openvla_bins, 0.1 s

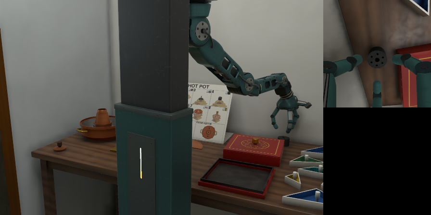R 589 95 1570, 0 97 24, -90 10 -41, 67, tips 0 -42 152, 36 21 153, -36 21 153. Base. Camera 542, 0 -97 -23

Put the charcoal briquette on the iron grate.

128 129 128 128 128 128 116 128 128 128 128 128 128 128 128 128 128 128 128
